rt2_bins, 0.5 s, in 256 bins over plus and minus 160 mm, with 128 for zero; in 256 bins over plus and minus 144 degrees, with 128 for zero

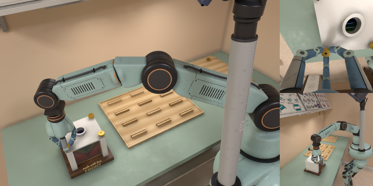R 321 599 162, 0 0 -100, -62 -78 -1, 20, tips 0 -19 146, 15 8 147, -16 9 146. Base. Camera -338 625 876, 69 -37 -62, -49 -87 -4

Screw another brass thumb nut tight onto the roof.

0 128 128 126 128 128 128 246 128 128 128 128 127 128 129 127 128 128 128 128
